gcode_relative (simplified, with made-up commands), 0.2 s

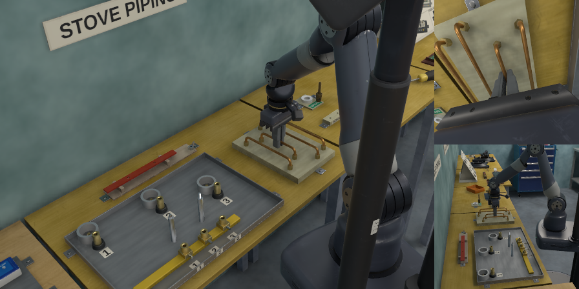R 461 -18 44, 0 0 -100, -30 95 0, 6. Base. Camera -467 599 842, 74 -34 -59, -45 -89 -5

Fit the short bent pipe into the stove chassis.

G91 G1 X0.6 Y0.4 Z0.5 A0.0 B0.0 C0.0 S0.3
